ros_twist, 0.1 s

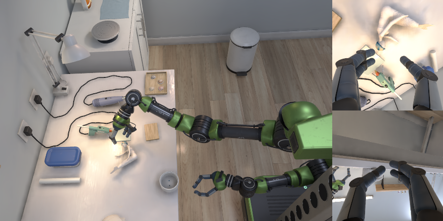R -7 580 736, -23 93 -27, -92 -30 -24, 9, tips 0 -14 145, 12 12 146, -12 12 146. L 219 943 856, -20 20 -96, -73 62 28, 55, tips 0 37 146, 12 -36 147, -12 -36 146. Camera -463 649 2061, 57 5 -82, 0 -100 -6

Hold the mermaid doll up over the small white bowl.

right_twist: {linear: {x: 0.000, y: 0.000, z: 0.000}, angular: {x: 0.00, y: 0.00, z: 0.00}}
right_gripper: {position: 0.009}
right_thumb: {thumb_x: 0.000, thumb_y: 0.000, thumb_z: 0.000}
right_index: {index_x: 0.000, index_y: 0.000, index_z: 0.000}
right_middle: {middle_x: 0.000, middle_y: 0.000, middle_z: 0.000}
left_twist: {linear: {x: -0.019, y: -0.050, z: -0.012}, angular: {x: -0.54, y: 0.28, z: -0.30}}
left_gripper: {position: 0.055}
left_thumb: {thumb_x: 0.000, thumb_y: 0.000, thumb_z: 0.000}
left_index: {index_x: 0.000, index_y: 0.000, index_z: 0.000}
left_middle: {middle_x: 0.000, middle_y: 0.000, middle_z: 0.000}
